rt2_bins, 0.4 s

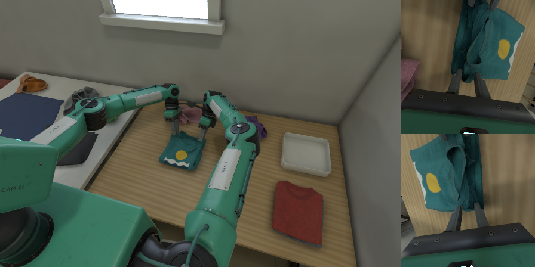R 680 -83 44, -44 18 -88, 89 0 -45, 28. L 685 60 48, -44 -17 -88, -89 1 45, 28. Base. Camera 59 -304 871, 60 22 -77, 28 -96 -5

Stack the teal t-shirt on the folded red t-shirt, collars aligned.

0 148 129 128 127 109 128 191 147 127 128 129 109 128 190 128 128 128
